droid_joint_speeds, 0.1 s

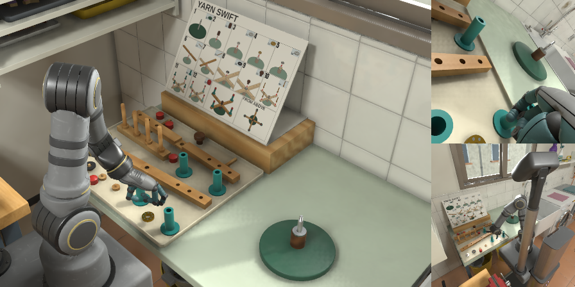R joints -1 12 42 142 -56 56 147, 313 87 53, 0 0 -100, 49 -87 0, 28, tips 13 11 91, 13 67 92, 5 37 62. Torso joints 579. Base. Camera -265 -717 991, 57 56 -61, 70 -72 0

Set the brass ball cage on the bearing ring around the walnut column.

[-0.20, 0.53, -0.23, -0.04, -0.52, -0.01, 0.55, 0.65, 0.000, 0.000, 0.000, 0.000, 0.000, 0.000, 0.000, 0.000, 0.000, 0.000, 0.000, 0.000, 0.00]
